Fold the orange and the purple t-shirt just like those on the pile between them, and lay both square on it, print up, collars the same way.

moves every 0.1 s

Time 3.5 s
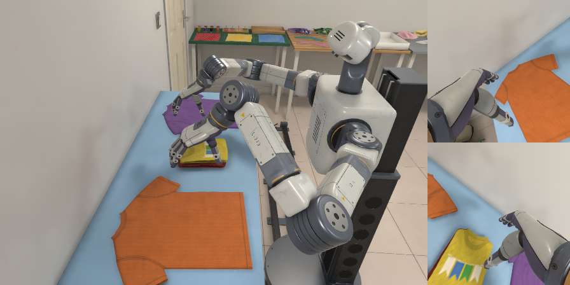C534 R474652532500600500400500506096t515488623i521606624m504606625r487607622l472604602e546626595 L488625416500600500600500493096t515512623i521394624m504394625r487393622l472396602e551618353

hold
B500505500
B500517500
B500532500
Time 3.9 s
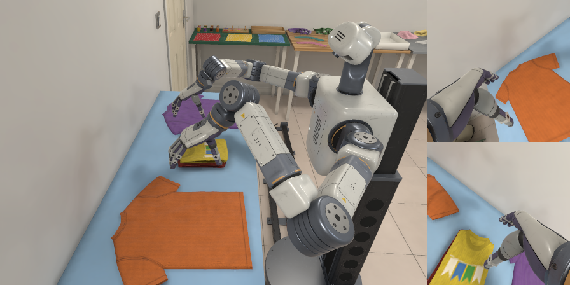C534 R473652529500600499400500506096t515488623i521606624m504606625r487607622l472604602e546627592 L488625413500600499600500493096t515512623i521394624m504394625r487393622l472396602e550618350

B500544501
B501553501
B501555501
B500551500
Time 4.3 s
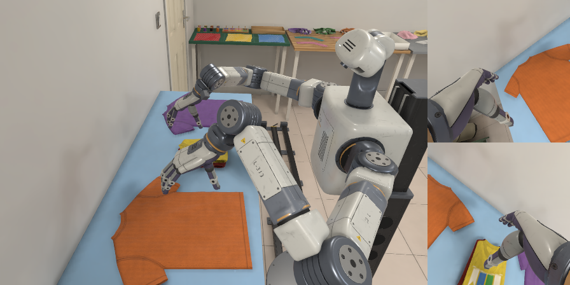C534 R471652504500600500400500506096t515488623i521606624m504606625r487607622l472604602e544627571 L486625388500600500600500494096t515512623i521394624m504394625r487393622l472396602e549618328

B500541500
B500528500
B500512500
hold
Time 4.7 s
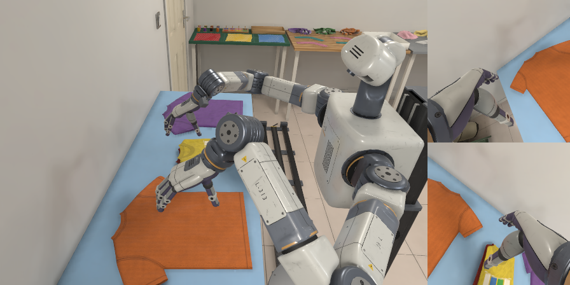C534 R471651493500600500400500506096t515488623i521606624m504606625r487607622l472604602e543626557 L486625377500600500600500494096t515512623i521394624m504394625r487393622l472396602e548618315

hold
hold
hold
hold
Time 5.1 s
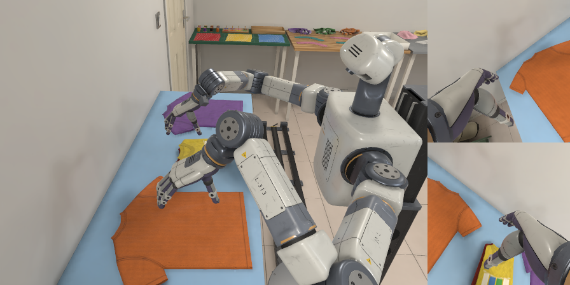C534 R471651495500600500400500506096t515488623i521606624m504606625r487607622l472604602e543626558 L486625379500600500600500494096t515512623i521394624m504394625r487393622l472396602e548618316

hold
hold
L497504501499503500500t500499500r500501500l500501500
L494510499499507500500t500495502i500503501m500502500r500503500l500502501
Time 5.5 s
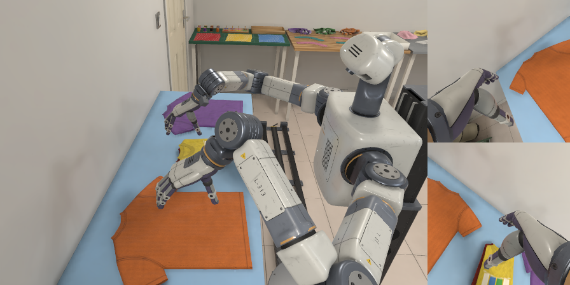C534 R471652495500600500400500506096t515488623i521606624m504606625r487607622l472604602e543626558 L485626379500600499600500491096t515511623i521394624m504394625r488394622l472397603e548619316

L492514498499510500500t500498501i500502501
L492515498499511500500t500498501i500503501m500504500r500503500l500502501
L491516499499512501500t500495501i500501500m500501500l500501501
L490517500499513501500t500497500i500503500m500504500r500503500
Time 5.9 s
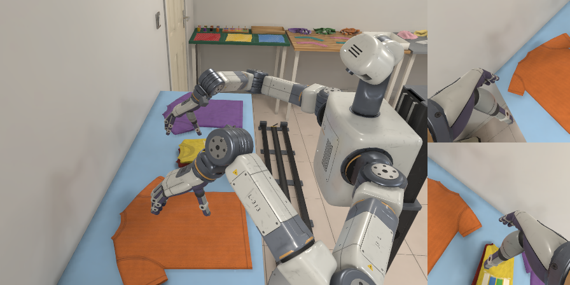C534 R471652495500600500400500506096t515488623i521606624m504606625r487607622l472604602e543626558 L481632378499600498597500475094t515507624i521400626m504397625r488397622l472398604e550622314

L489519499498514501500t500495501i500501500m500501500l500502501
L488520498498515500500t500489502i500502500m500503500r500504500l500504502
L488521498498515501500t500498500i500497499m500504500l500502501
L488522499499516501500i500496498m500505500r500504500
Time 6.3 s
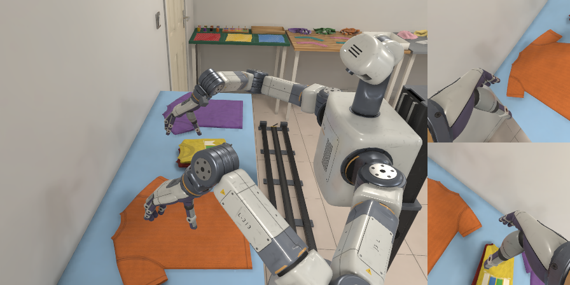C534 R471652495500600500400500506096t515488623i521606624m504606625r487607622l472604602e543626558 L476641377498600495589500454081t515500626i521406627m504401625r488402622l472401605e551625314

L488523499499516501500m500504500l500501500
L487523498498517501500t500501499i500501498m500505500r500504500
L486524498498518502500t500497499i501502498l500503502
L486525499498518502500t500497500i500497499m500501500
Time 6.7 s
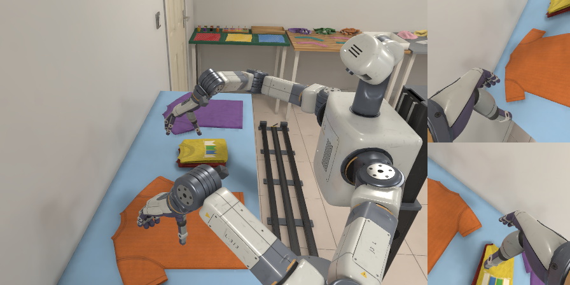C534 R471652495500600500400500506096t515488623i521606624m504606625r487607622l472604602e543626558 L471651377495600494575500434078t516500624i521407626m504407625r488406621l472403606e550629314

L486525499498518502500t500485501i500500501m500505500r500503500l501505502
L486525499499518502500t499495500i500502499r500505500l501506502
L486525498499518502500i500508499m500505500r500505500
L486525498499519502500t500500499i500506499m500505500r500505500l500505502e491506507
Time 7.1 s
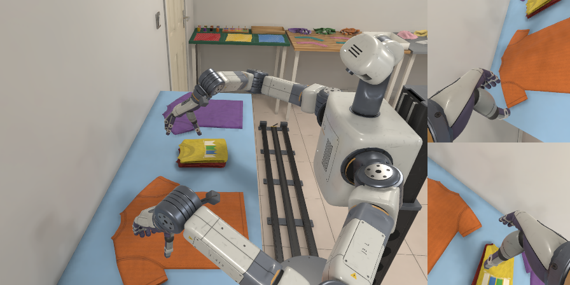C534 R471652495500600500400500506096t515488623i521606624m504606625r487607622l472604602e543626558 L465661376491599494555500417068t515494625i521410626m504412625r488411621l473409608e548634316

L486525498499519502500t500496500i500498500m500502500l500503501e491508508
L486524498499518502500t501485500i500503501m500505500r500504500l500504501e489509510
L487524498498518502500t500497500i500503500m500503500r500504500l500503500
L487524498499518502500t500499500i500508500m500505500r500505500l500504500
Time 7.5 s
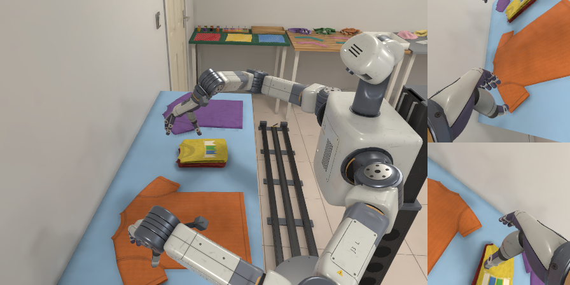C534 R471652495500600500400500506096t515488623i521606624m504606625r487607622l472604602e543626558 L459671376487599495532500405056t515486625i521414626m504417625r488416621l473415609e543637321

L487523498499517502500t500500499i500497500m500501500r500502500l500502500
L487522498499516502500t500490499i500499500m500502500r500501500
L488521498499516503500t500499500i500504499m500503500r500503500l500503500
L489521498500515502500t500498500i500500499m500502500r500502500l500502500
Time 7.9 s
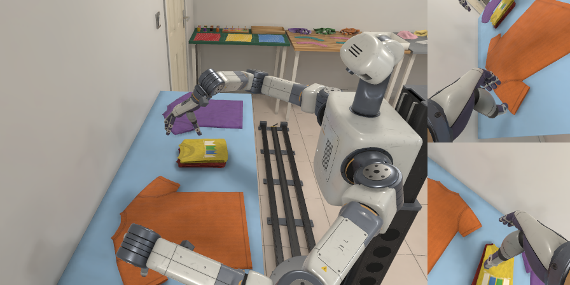C534 R471652495500600500400500506096t515488623i521606624m504606625r487607622l472604602e543626558 L454679375483599498511500401049t515481624i521415626m504419625r488418621l473417610e538641327

L489519499500514502500t501488498i500505500m500506499r500503500l500503500
L489518499500514502500t500499500i500505500m500504500r500504500l500503500
L490517498500513502500i500505500l500503500
L491516498500512501500t499505501i500505500m500502501r500504500l500503500
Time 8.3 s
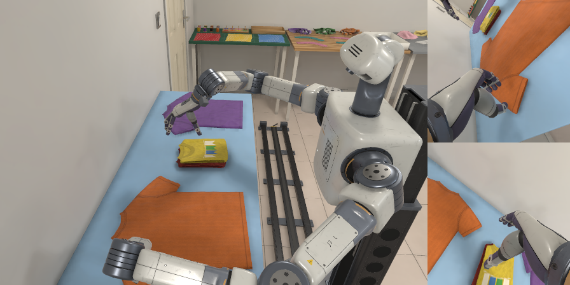C534 R471652495500600500400500506096t515488623i521606624m504606625r487607622l472604602e543626558 L450687375481598502492500400042t515479624i521420625m504424625r488423622l473421609e532644334

L492514498499510501500i500505500m500502500
L493511499499508501500t500499500i500501500m500501500
L496507500500505501500t500493499i500503499m500502499
Lt500501500i500502500m499500500
